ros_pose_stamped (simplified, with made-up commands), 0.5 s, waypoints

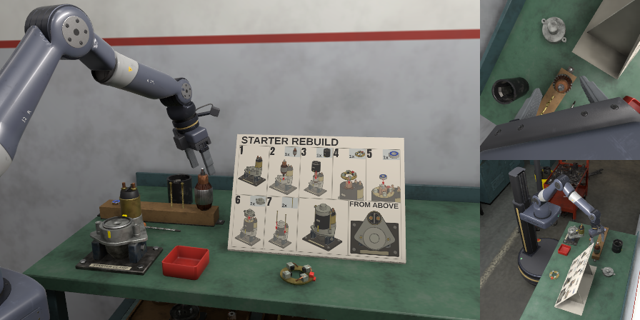R 676 -138 168, 27 -16 -95, -51 -86 0, 78. Camera -300 -674 495, 88 38 -27, 39 -92 -2
pose: {position: {x: 0.6763, y: -0.1381, z: 0.1681}, orientation: {x: 0.953, y: -0.259, z: 0.154, w: 0.042}}
gripper: {position: 0.0780}

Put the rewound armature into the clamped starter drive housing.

pose: {position: {x: 0.6761, y: -0.1379, z: 0.0863}, orientation: {x: 0.953, y: -0.259, z: 0.153, w: 0.042}}
